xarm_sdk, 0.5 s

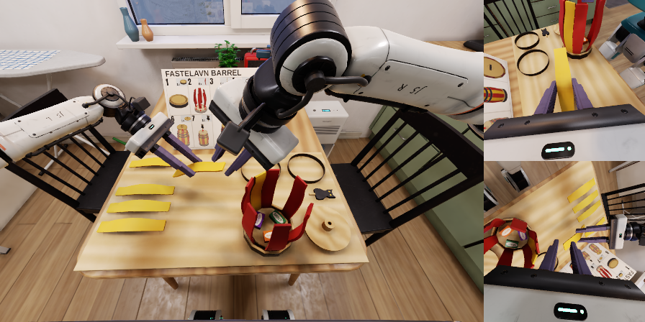R 397 36 248, 25 37 -90, 59 68 44, 30. L 487 141 126, -22 -69 -69, -97 25 6, 38. Base. Head 0 49. Camera 148 0 537, 66 0 -75, 0 -100 0
right.set_servo_cartesian([397.4, 36.1, 247.7, 153.7, -2.8, 140.5])
right.set_gripper_position(198)
left.set_servo_cartesian([487.1, 140.9, 125.8, 175.2, -45.9, -101.2])
left.set_gripper_position(249)
base.move(0.0, 0.0, 0.0)
head.move(-0.1, 48.7)

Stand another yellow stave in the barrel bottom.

right.set_servo_cartesian([396.6, 80.1, 253.4, 139.0, -0.3, 151.0])
left.set_servo_cartesian([452.3, 158.4, 162.4, 177.4, -62.7, -112.9])
left.set_gripper_position(0)
base.move(-0.2, 0.0, 0.0)
head.move(-0.3, 48.7)
